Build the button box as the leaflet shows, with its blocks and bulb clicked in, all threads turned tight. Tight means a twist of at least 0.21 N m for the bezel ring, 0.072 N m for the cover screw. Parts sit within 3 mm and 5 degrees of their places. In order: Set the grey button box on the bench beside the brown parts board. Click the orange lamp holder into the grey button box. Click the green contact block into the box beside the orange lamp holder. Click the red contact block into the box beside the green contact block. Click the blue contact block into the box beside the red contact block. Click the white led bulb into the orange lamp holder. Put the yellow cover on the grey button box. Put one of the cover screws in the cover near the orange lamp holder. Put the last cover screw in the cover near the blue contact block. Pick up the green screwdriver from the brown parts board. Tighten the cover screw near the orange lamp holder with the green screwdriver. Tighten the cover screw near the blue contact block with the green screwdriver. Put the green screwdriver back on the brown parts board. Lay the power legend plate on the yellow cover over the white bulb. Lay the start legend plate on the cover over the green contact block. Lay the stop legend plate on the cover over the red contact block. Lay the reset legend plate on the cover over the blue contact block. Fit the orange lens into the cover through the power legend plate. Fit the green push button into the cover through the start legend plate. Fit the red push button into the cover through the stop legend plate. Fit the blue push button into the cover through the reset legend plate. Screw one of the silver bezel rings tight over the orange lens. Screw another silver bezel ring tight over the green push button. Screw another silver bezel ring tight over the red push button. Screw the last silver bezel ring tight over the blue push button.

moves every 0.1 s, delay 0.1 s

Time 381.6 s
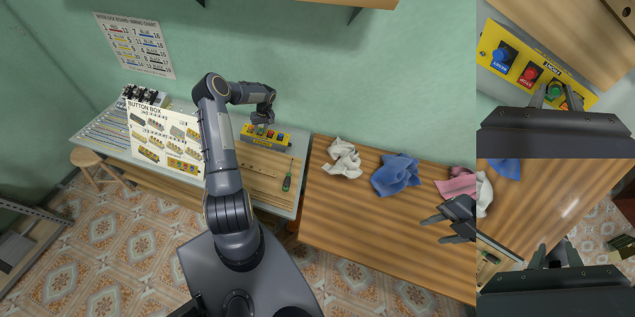C555 R634626274500600500544500410039e597547207 L529670410500600500405500468039e479577360 E560555

L500499499500439500500
L500499499500439500500
L500499499500440500500
L499499499500439500500e509494498
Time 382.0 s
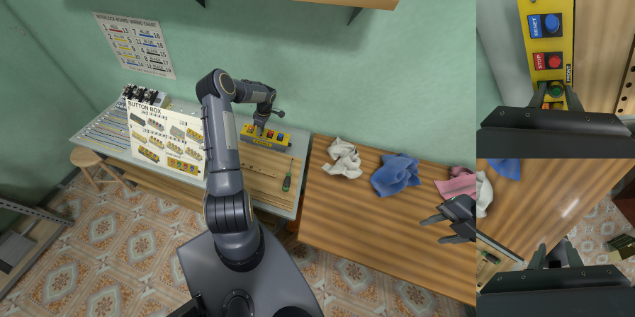C555 R634626274500600500544500410039e597547207 L529670410500600500453500412039e483573359 E560555

L500498499500440500500
L499498499500439500500
L500498499500439500500
L500499499500439500500
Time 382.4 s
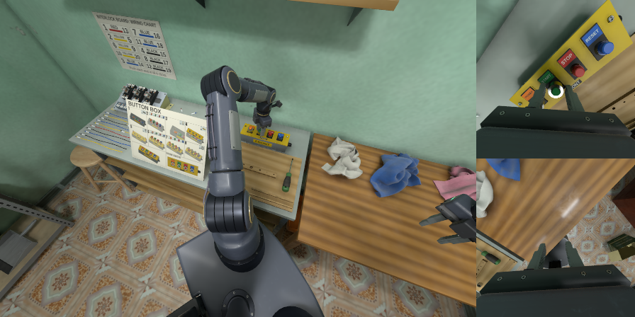C555 R634626274500600500544500410039e597547207 L529670410500600499536499407039e487570357 E560555

L500499498500440500500e511495498
L500499499500438500500
L499499499500439500500
L499499499500439500500
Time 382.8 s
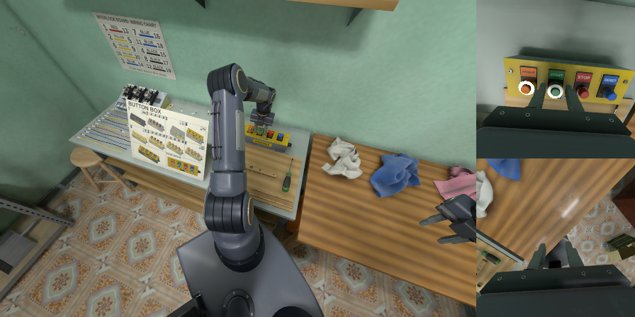C555 R633626274500600500544500410039e597547207 L529670410501600500597499478039e492567356 E560555

L500499499500439500500
L500499499500439500500e512497497
L499499498500440500500
L499499498500438500500
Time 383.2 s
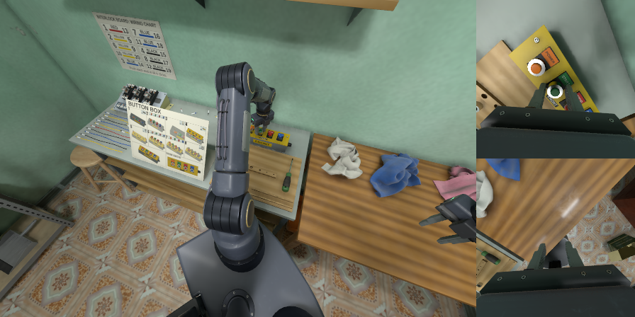C555 R633626274500600500544500410039e597547207 L529670410501600500581500559039e498565355 E560555

L500498499500438500500
L500499499500439500500
L499499499500439501500e514499497
L499499498500439501500
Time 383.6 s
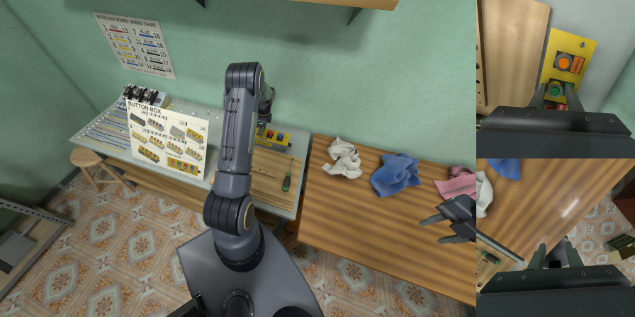C555 R633626274500600500544500410039e597547207 L529670410501600500507500600039e503563353 E560555

L500499498500439500500
L500499498501440500500
L499499499501439500500
L500498499500451500462e520501495
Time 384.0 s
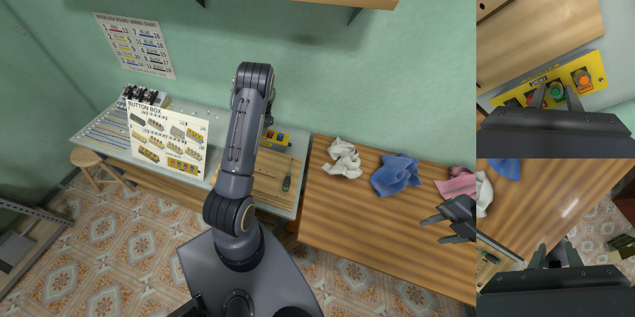C555 R633626274500600500544500410039e597547207 L529670409500600500428500569039e510563351 E560555

L500499499500475500500
L500499499
hold
hold
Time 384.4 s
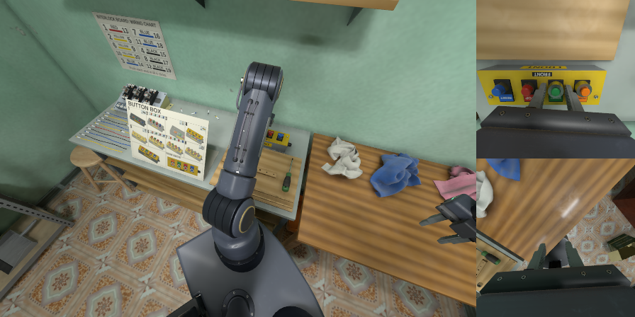C555 R633626274500600500544500410039e597547207 L529670410500600500409500542031e515563349 E560555

hold
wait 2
L499499499500524500500
L499499499500548500500
L499499499500560500500
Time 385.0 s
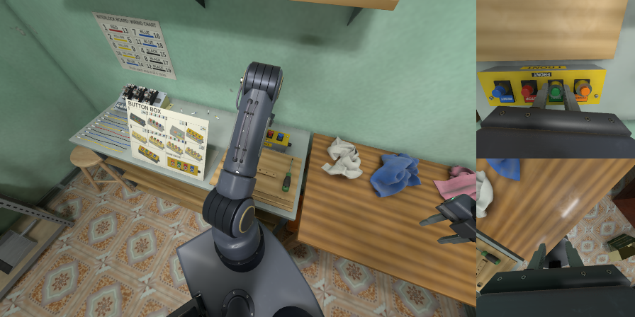C555 R633626274500600500544500410039e597547207 L529670410500600500414500552029e514563350 E560555

L499499499500559500500
L499499499500560500500
L499499499500560500500
L499499499500560500500e483504506
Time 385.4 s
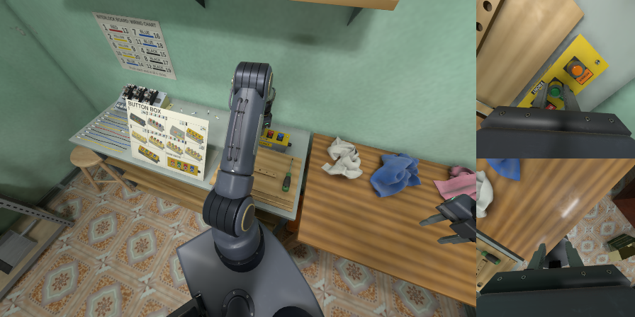C555 R633626274500600500544500410039e597547207 L529670410500600500472500596029e508563351 E560555

L499499499500561500500
L499499499500559500500
L499499499500561500500
L499499499500560500500
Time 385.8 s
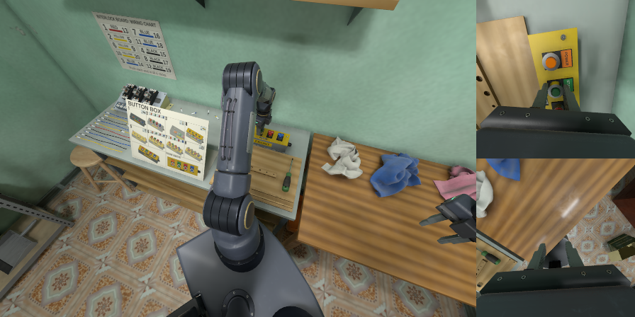C555 R633626274500600500544500410039e597547207 L529670410500600500563499578029e501564353 E560555

L499499499500559500500
L499499500500560500500
L499499500500560500500e486508506
L500499499500560500500
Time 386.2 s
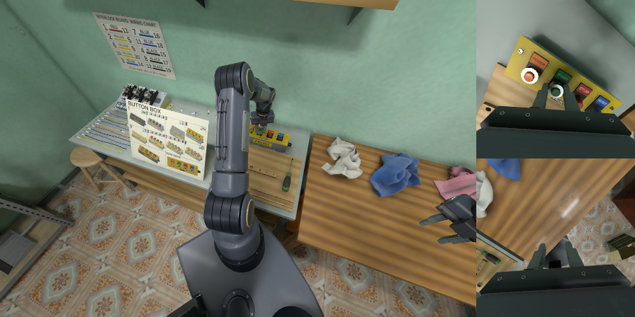C555 R633626274500600500544500410039e597547207 L529670410501600500599499514029e496565355 E560555

L500499499500560500500
L500499499500561500500
L500499499500560500500
L500499499500559500500e488509505
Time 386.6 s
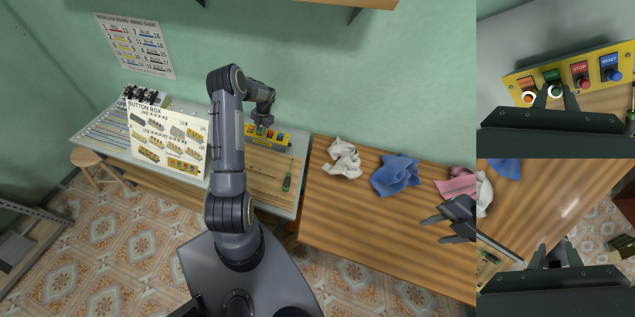C555 R633626274500600500544500410039e597547207 L529670410501600499568499426029e491568356 E560555

L500499499500561500500
L500499499500560500500
L500499499500560500500
L500499499500561500500
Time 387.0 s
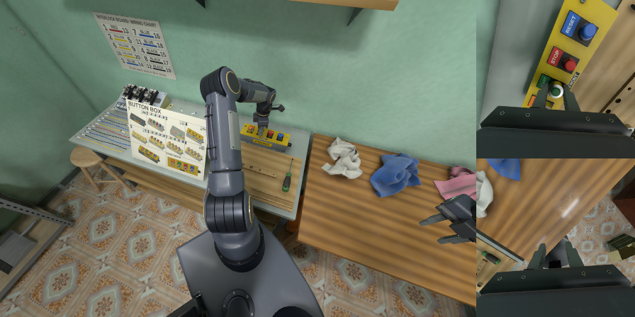C555 R633626274500600500544500410039e597547207 L529671410500600499501499400029e486571358 E560555

L500499499500559500500e489510503
L500499499500561500500
L500499499500561500500
L500499499500561500500
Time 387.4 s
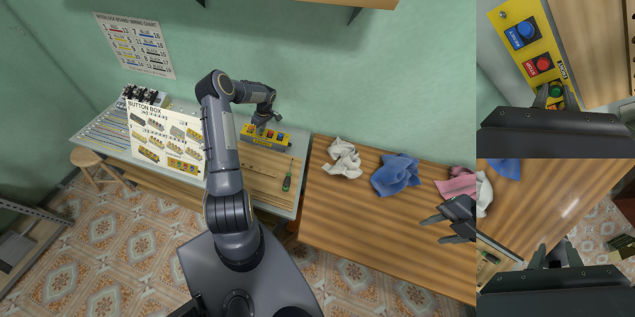C555 R634626274500600500544500410039e597547207 L529670410499600500419500442029e482574359 E560555

L500499498500560500500
L500499498500559500500e490510503
L500499498500556500500
L500499498500536500500
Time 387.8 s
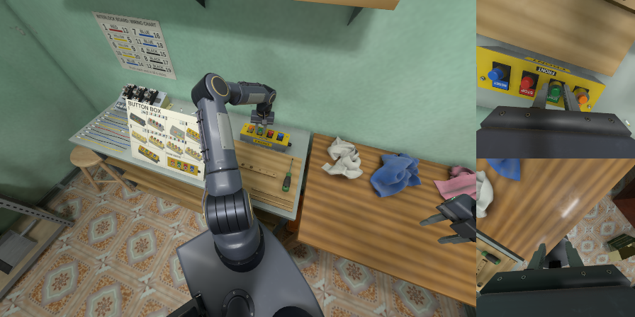C555 R634626274500600500544500410039e597547207 L529670410500600500403500524029e478578360 E560555

L500499498500515500500
hold
hold
L500499498500500500510
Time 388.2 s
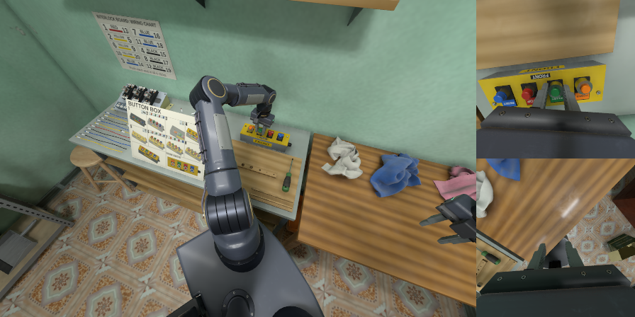C555 R634626274500600500544500410039e597547207 L529671410500600501416500554029e477579360 E560555

L500499498500500500509
hold
hold
L499498499500496500500
L499498499500476500500
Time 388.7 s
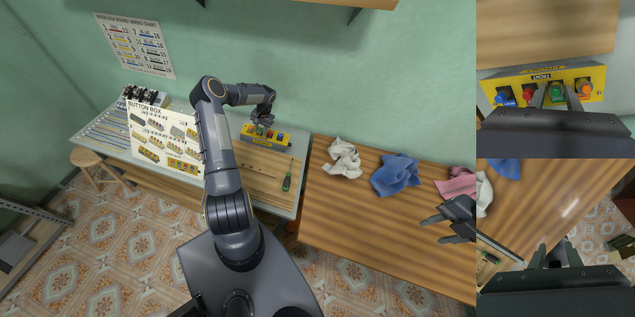C555 R634626274500600500544500410039e597547207 L529671409500600500416500554038e477579360 E560555

L500499499500453500500
L500499499500441500500e509494499
L500499499500439500500
L500498499500439500500
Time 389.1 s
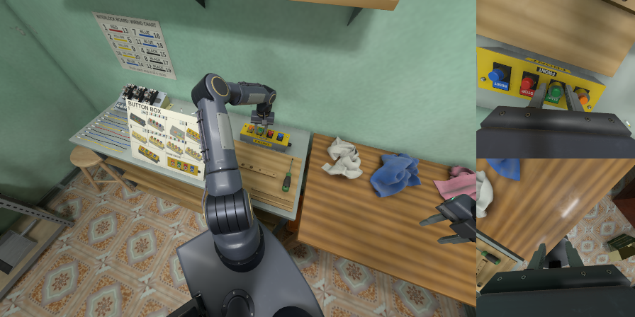C555 R634626274500600500544500410039e597547207 L529671409500600500400500503038e479577360 E560555

L500498499500438500500
L499499499500439500500
L499499499500440500500e509494498
L500499499500440500500
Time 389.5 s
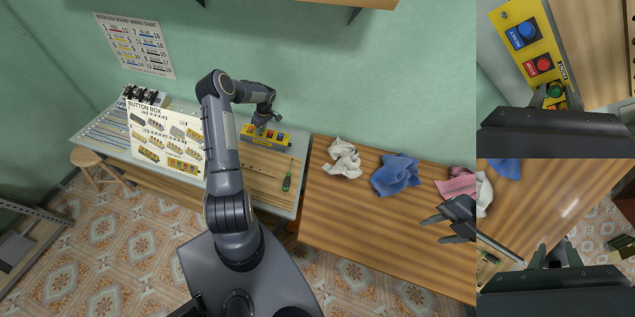C555 R634626274500600500544500410039e597547207 L529671410500600500434500425038e483573359 E560555

L500499499500438500500
L500498499500438501500
L500498499500440500500e510494498
L500499499500441500500
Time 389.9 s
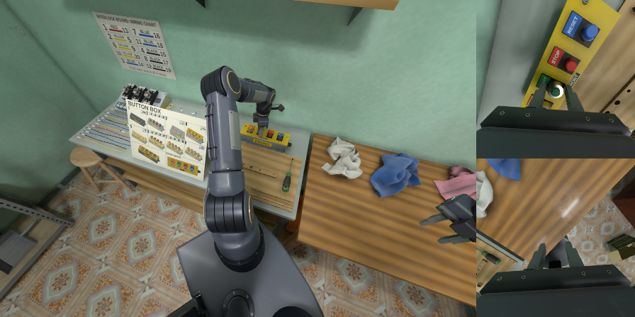C555 R634626274500600500544500410039e597547207 L529671410500600499515499401038e488570357 E560555

L499499499500439500500
L500499499500439500500
L500498498500439500500
L499499498500439500500
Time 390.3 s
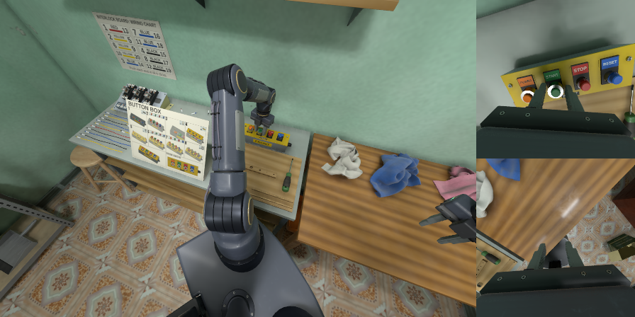C555 R633626274500600500544500410039e597547207 L529671410500600500584499446038e492568356 E560555

L499499499500440500500e511496497
L499499499500439500500
L499499499500439500500
L500498498500439500500
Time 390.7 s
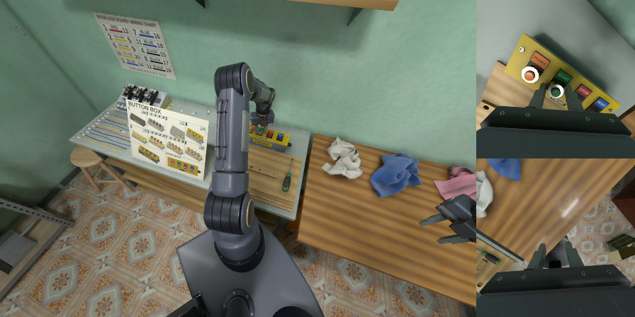C555 R633626274500600500544500410039e597547207 L529671410501600500596499529038e497565355 E560555

L500499498500439500500
L500499499500439500500e513498496
L500499499500439500500
L499499499500439500500
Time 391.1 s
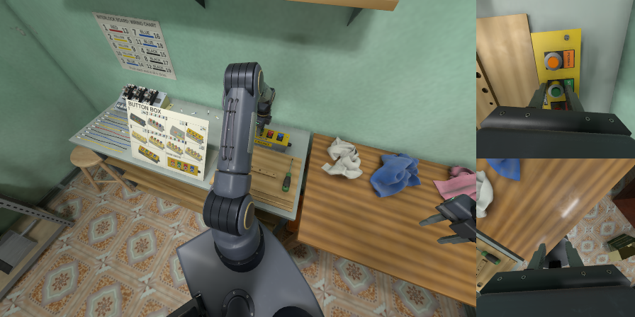C555 R633626274500600500544500410039e597547207 L529671410501600500540500591038e503564353 E560555

L500499498500439501500
L500499498500439501500
L500498499501438500500e515500496
L499498499501439500500
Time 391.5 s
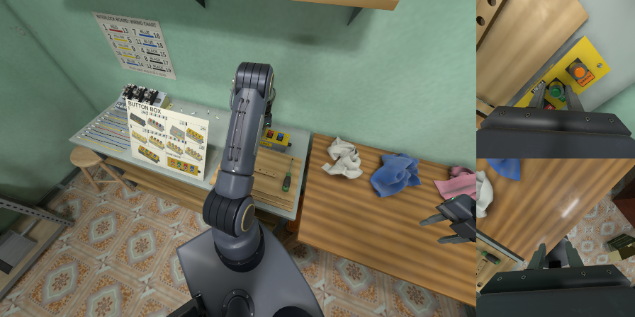C555 R633626274500600500544500410039e597547207 L529671409500600500456500590038e510563351 E560555

L499499499500443500462e524502494
L500499499500463500500
L500499499500486500500
hold
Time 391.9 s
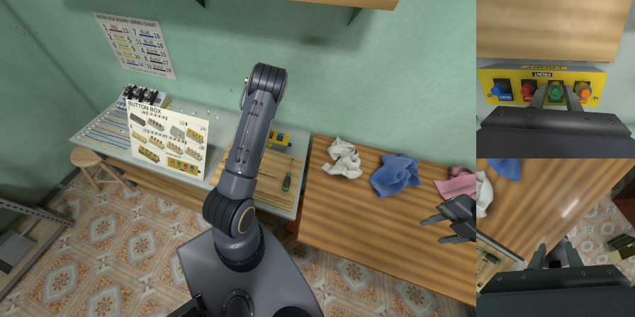C555 R633626274500600500544500410039e597547207 L529671410500600500407500537030e518563349 E560555

hold
hold
L499499498500524500500e504501499
L499499498500548500500
